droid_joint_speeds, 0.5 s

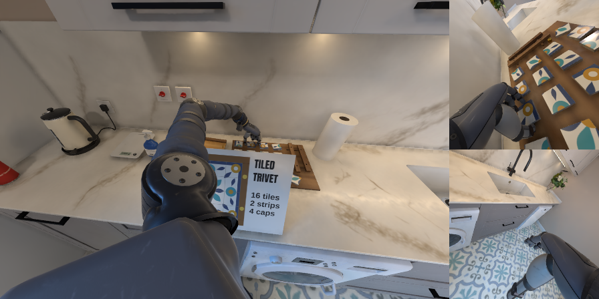R joints 13 62 27 121 68 -103 16, 424 -439 278, 0 0 -100, 100 0 0, 96, tips 15 -12 123, 21 106 124, 4 106 125, -13 107 122, -28 104 102. L joints 71 74 -101 50 146 -48 -76, 502 622 23, 0 0 -100, -90 44 0, 31, tips 15 -15 125, 15 -79 125, 6 -43 75, -10 -40 66, -21 -39 59. Torso joints 825. Base. Head 66 43. Camera 83 75 601, 30 67 -68, 91 -41 0

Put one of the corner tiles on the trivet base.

[-0.01, -0.01, 0.02, 0.00, 0.00, -0.01, -0.01, 0.00, 0.000, 0.000, 0.000, 0.000, 0.000, 0.000, 0.000, 0.000, 0.000, 0.000, 0.000, 0.000, 0.000, 0.000, 0.000, 0.11, 0.09, 0.00, 0.13, -0.14, -0.02, 0.13, 0.87, 0.002, -0.030, -0.006, 0.004, 0.028, -0.006, 0.000, -0.001, -0.009, 0.000, -0.001, -0.007, 0.002, 0.000, -0.006, 0.000, 0.000, 0.000, 0.000, 0.00, 0.00]
